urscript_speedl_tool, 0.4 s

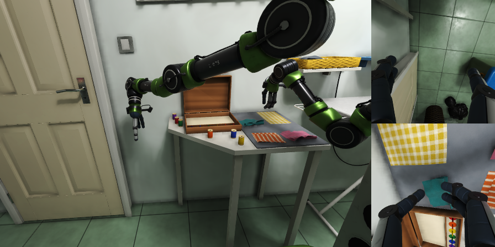R 439 295 946, -2 97 26, 4 26 -97, 30, tips 0 -24 146, 12 23 146, -12 23 147. L -259 382 827, 0 100 0, 7 0 -100, 126, tips 0 75 145, 12 -74 147, -12 -74 147. Base. Camera 1200, -1 39 92, 100 4 0

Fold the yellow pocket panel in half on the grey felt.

speedl(in_tool([0.003, -0.004, 0.000, -0.01, 0.00, -0.01]), a=5) # right
rq_move(195) # right
set_thumb([0.000, 0.000, 0.000]) # right
set_index([0.000, 0.000, 0.000]) # right
set_middle([0.000, 0.000, 0.000]) # right
speedl(in_tool([0.000, 0.000, 0.000, 0.00, 0.00, 0.00]), a=5) # left
rq_move(0) # left
set_thumb([0.000, 0.000, 0.000]) # left
set_index([0.000, 0.000, 0.000]) # left
set_middle([0.000, 0.000, 0.000]) # left
set_base([0.000, 0.000, 0.000])
